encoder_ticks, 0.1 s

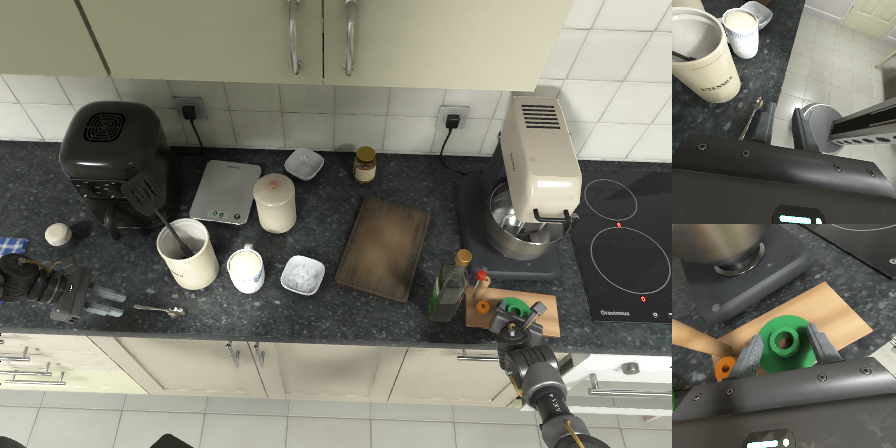R joints 95 60 -121 84 -20 -26 -60, 699 -544 39, 76 -19 -62, -24 -97 1, 62. L joints 113 82 -104 116 -55 35 -116, 443 356 186, 19 -72 -67, -97 -26 0, 24. Torso joints 750. Base. Camera 90 -196 1223, 54 11 -84, 22 -98 2
3124,2726,669,3003,1819,1753,1366,62,3339,2983,865,3367,1426,2449,731,24,750,0,0,2048

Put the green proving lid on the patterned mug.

3124,2726,669,3003,1819,1753,1366,22,3339,2983,865,3367,1426,2449,731,24,750,0,0,2048
